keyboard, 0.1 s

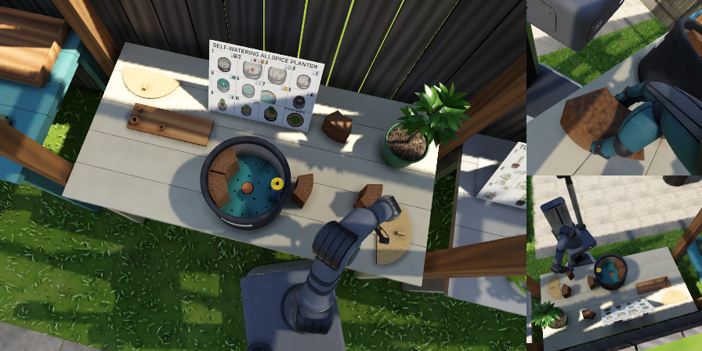R 293 1241 163, 23 95 -18, -97 24 3, 52, tips 13 8 105, 20 73 105, 6 73 105. Base. Camera 1395, 0 96 28, 100 0 0

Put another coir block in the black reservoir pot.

> a2 r16 w1 e1 x15
